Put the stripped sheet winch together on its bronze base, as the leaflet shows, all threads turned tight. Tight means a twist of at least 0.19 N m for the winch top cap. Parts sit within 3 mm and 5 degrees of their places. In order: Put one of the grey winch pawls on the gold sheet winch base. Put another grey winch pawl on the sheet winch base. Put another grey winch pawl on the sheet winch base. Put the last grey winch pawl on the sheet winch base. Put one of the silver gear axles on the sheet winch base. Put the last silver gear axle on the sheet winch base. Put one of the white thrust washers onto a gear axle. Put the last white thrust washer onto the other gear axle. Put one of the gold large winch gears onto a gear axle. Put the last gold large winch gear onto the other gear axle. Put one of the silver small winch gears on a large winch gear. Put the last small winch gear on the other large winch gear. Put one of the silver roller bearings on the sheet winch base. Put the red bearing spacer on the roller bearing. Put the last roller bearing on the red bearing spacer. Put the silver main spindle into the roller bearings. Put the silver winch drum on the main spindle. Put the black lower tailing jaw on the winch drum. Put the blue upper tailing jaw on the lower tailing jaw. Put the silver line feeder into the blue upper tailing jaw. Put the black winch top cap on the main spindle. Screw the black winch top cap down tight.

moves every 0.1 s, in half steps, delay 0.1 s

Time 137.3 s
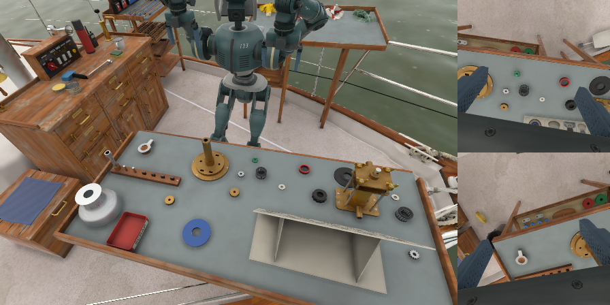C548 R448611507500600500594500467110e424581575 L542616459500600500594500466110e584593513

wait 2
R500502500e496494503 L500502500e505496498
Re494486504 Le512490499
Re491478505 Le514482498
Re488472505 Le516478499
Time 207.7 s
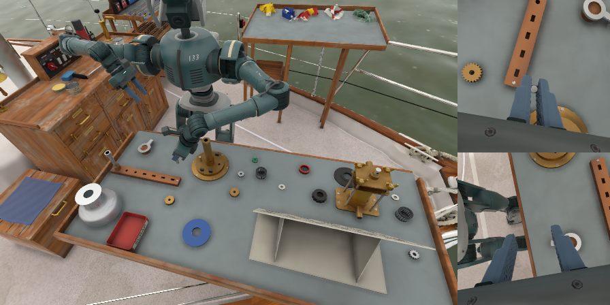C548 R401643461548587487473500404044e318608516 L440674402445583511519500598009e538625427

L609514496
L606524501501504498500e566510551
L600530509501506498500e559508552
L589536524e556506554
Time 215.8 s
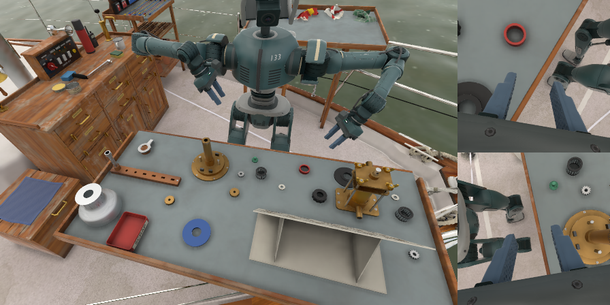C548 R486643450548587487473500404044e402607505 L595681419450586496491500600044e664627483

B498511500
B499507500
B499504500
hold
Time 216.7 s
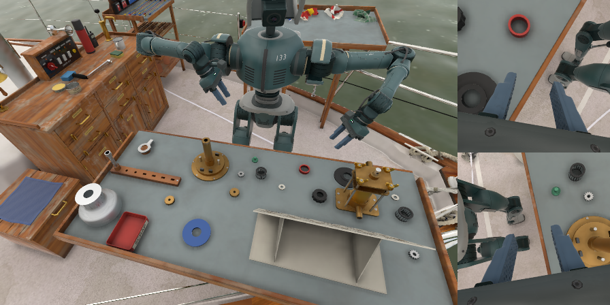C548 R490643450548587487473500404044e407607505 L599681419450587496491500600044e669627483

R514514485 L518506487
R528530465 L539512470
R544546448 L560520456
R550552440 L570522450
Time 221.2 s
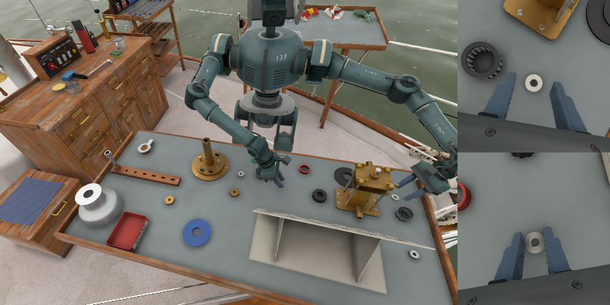C548 R542699385548587487474500403024e463630439 L652699368450586495491500600044e655633440

R413452508
R408458510
R406460509
R403464510e430476541
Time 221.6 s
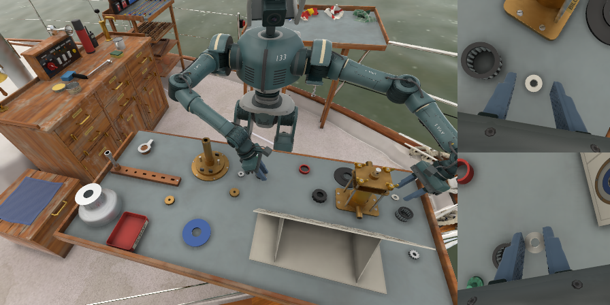C548 R524689387548586487474500403024e447624445 L651699368450586495491500600044e655633440

R402464509
R403466510502498501500
R403466512
R403468512
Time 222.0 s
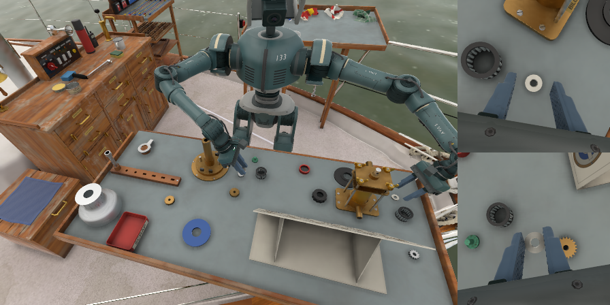C548 R504681389548587487475500403024e433620454 L652699368450586495491500600044e655633440

R403472515
R402478518
R400486522
R402498527
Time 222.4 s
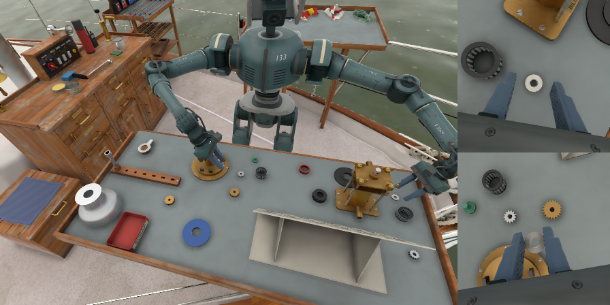C548 R483676393548587487475500403024e422619465 L651699368450586495491500600044e655633440

R402510532e460504558
R406516541
R415520550
R434526566
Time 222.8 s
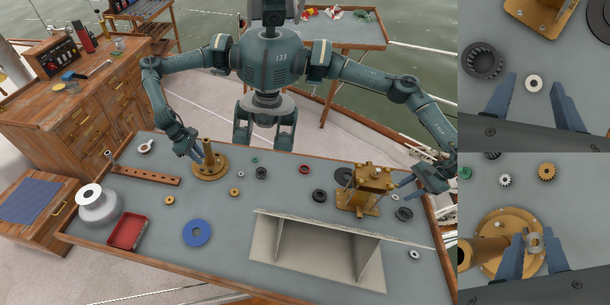C548 R463678401548587487475499403024e414621477 L651699368450586495491500600044e655633440

R454530575501500498500
R486536573
R509542563
R519544543502502501500
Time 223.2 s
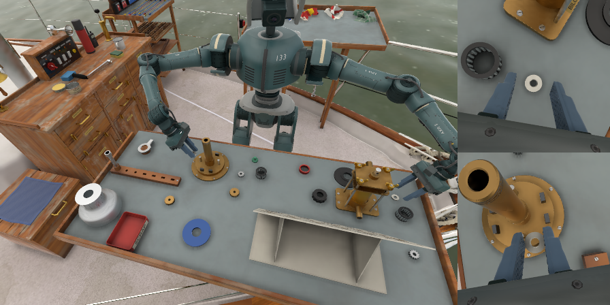C548 R455684415549586487475500403024e407624492 L651699368450586495491500600044e655633440

R515542523
R509526509500500500500
R504510502
hold
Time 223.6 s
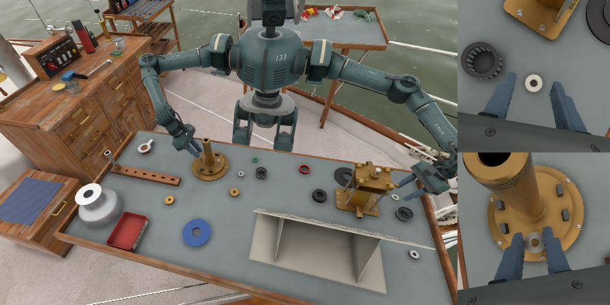C548 R458691420548587487474500403024e406627496 L651699368450587495491500600044e655633440

hold
R503502499
R505506498
R506508496
R506508496
R505508498
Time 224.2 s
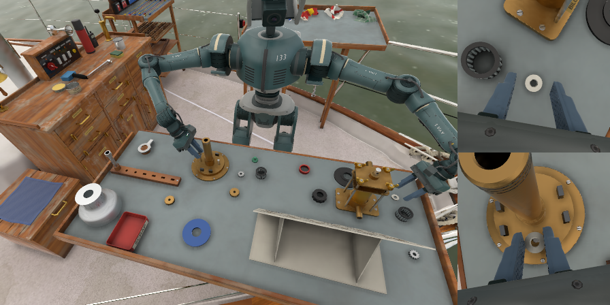C548 R459692419548587487474500403024e406627495 L652699368450587495491500600044e655633440

R503510499
R503512499
R500512500e500498496
R500512500e500498496
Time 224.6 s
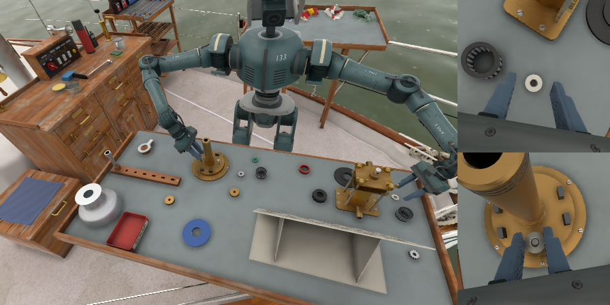C548 R460694419548587487474500403024e406628494 L652699368450587495491500600044e655633440

R500512500e499500497
R500514500
R500512500
R500512500
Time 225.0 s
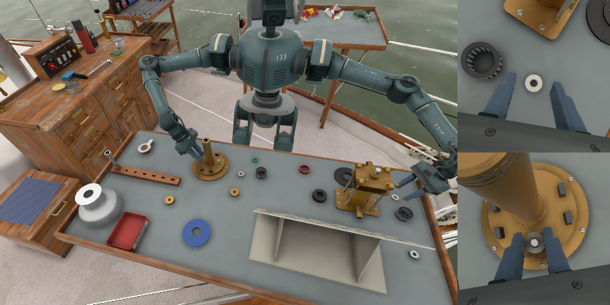C548 R460697419548587487474500403024e407628493 L651699368450587495491500600044e655633440

R500512500
R500510500
R500510500
R500512500
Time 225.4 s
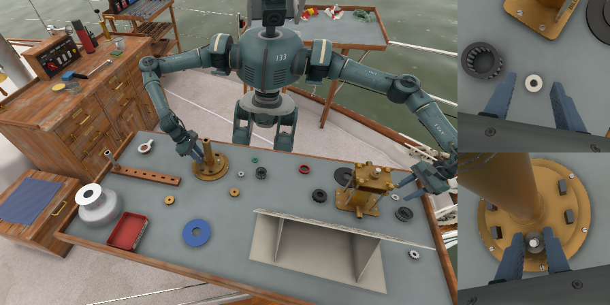C548 R460699419548587487474500403024e407629493 L651699368450587495491500600044e655633440

R500512500
R500512500
R500508500
hold
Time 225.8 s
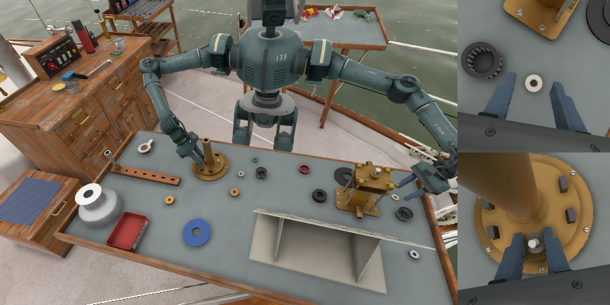C548 R460702419548587487474500403024e407630492 L652699368450587495491500600044e655633440

hold
L490520502
L482538505
L487538505
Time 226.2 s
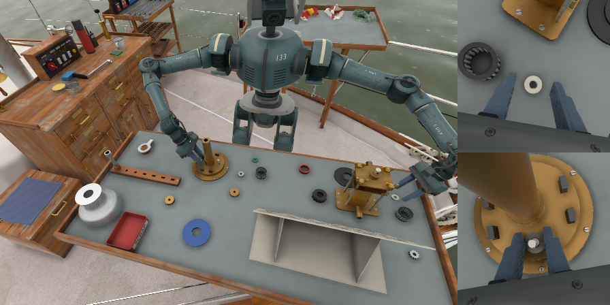C548 R460702419548586487474500403024e407630492 L650702369450586495491500600044e655633440

L495526502
L498516499
L499512497
hold
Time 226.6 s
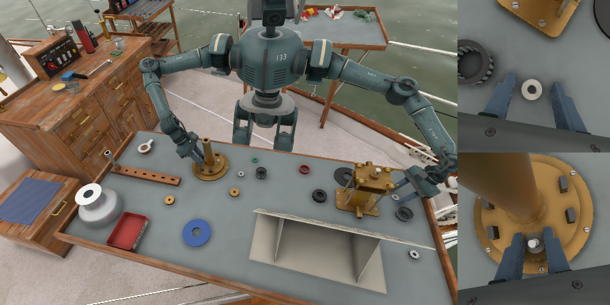C548 R460702419548586487474500403024e407630492 L649707369450586495491500600044e655635439

L500502500
R500506500500500500511 L500500500500500500473
hold
R499506502
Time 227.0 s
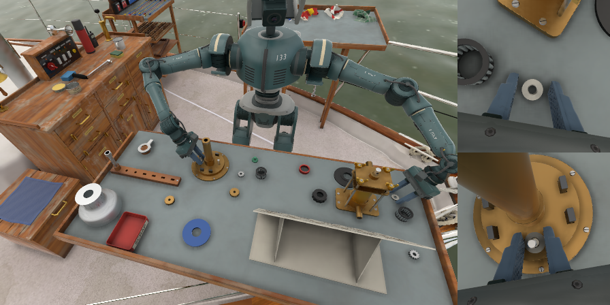C548 R460702419548586486474499404030e407630492 L649707369450586495491500600035e654636439

hold
hold
hold
R501502507 L499498502
R496480507502500501500 L498480504
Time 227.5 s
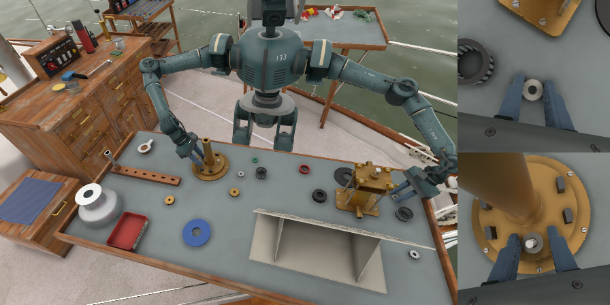C548 R460702418549586486474499404035e407630492 L649707369450586495491500600025e654636439

R491454505502502501504 L494460508
R479438494500506500500 L480446526500502500500
R466444483500512500510 L464444545
R453462459500518500500 L451448563500504500500
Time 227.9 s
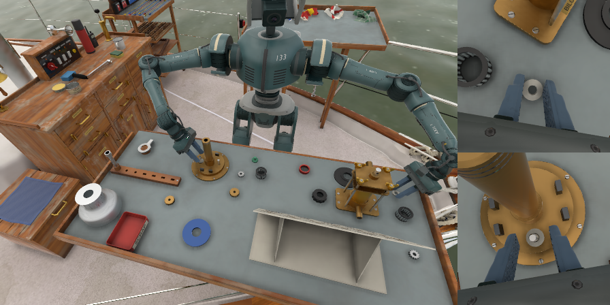C548 R458694419548587486472500404039e406627495 L647700371450587496492500600025e658632444

R449484437500522500510e510490471 L443454574
R449504419500526500500 L438460576502504501500
R449512410500528500504 L433464576502504501500
R450520408500528500500 L428468574502506501500
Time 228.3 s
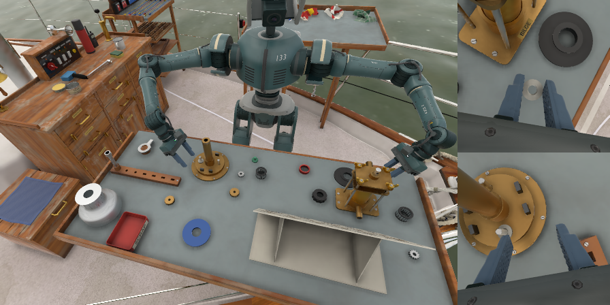C548 R447689407545586479457500410056e407626490 L636690386451587496494501600025e666629462

R450522408499528502500 L422468568501506503500
R450524406499528502500 L414472560501506503500
R452524407499526502500 L410476551
R457524416499524502500 L404482540502504501500
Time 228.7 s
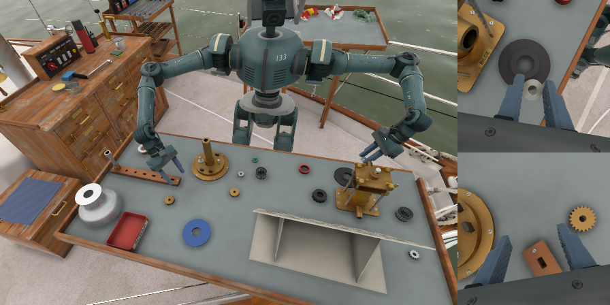C548 R437693388540586470440500420059e413629477 L620684400450587498497501600025e669627473

R463520430499522502500 L399488533502506501500
R479512461 L395494524500508500500
R492506485 L394496517500506500500
L394498512499506502500
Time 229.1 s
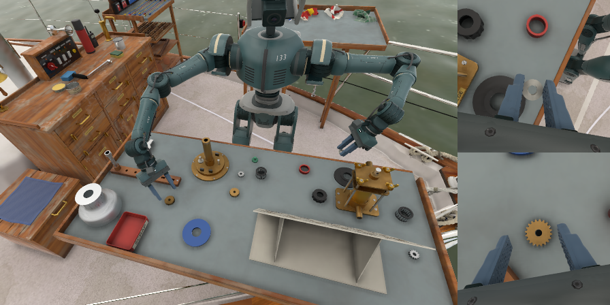C548 R429697374536587465429501429059e421633465 L599681408451587501501500600025e668627470

R500500500 L394500508499506502500
L393502505500506500500
Re498500504 L395502504500506500500e461500412
Re500496500 L393502505499506502500
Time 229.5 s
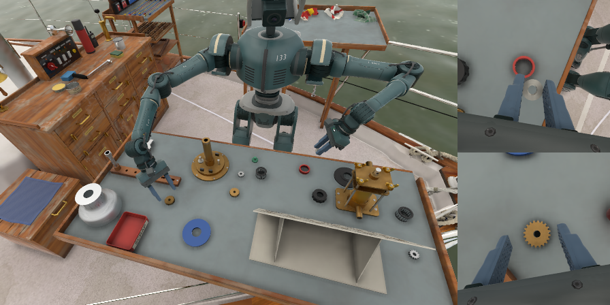C548 R429697374535587465429500429059e421633465 L577681410451587503506500600025e663629454

L394500503499506502500
L395504504500506500500
L394502501500506500500e425498412
L394502503500506500500e420494418
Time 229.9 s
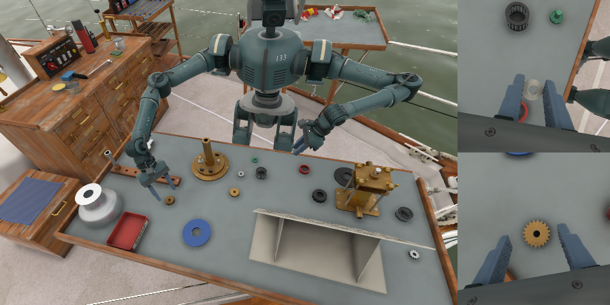C548 R429697374535587465429500429059e421633465 L554681411451587505510500599025e651629435

L394502503499506502500
L394502503499506502500
L393502505500506500500
L393502505500506500500
